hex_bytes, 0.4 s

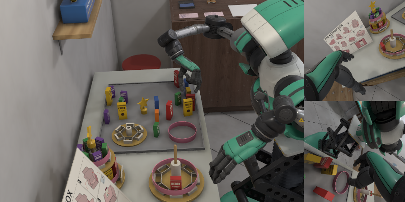R 102 853 1308, -13 90 -42, 97 1 -26, 26, tips 15 18 125, 15 75 125, 6 44 74, -10 40 66, -22 39 59. L 178 749 740, 0 100 0, 99 0 14, 96, tips 15 12 123, 21 -106 124, 4 -106 125, -13 -107 122, -28 -104 102. Base. Camera 1009, -3 57 82, 100 6 0

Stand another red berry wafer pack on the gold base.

AEE7D987A71B81E653B9E800800800800800800800800800800800800800800800800800800800800800000800800800800800800800800800800800800800800800800800800
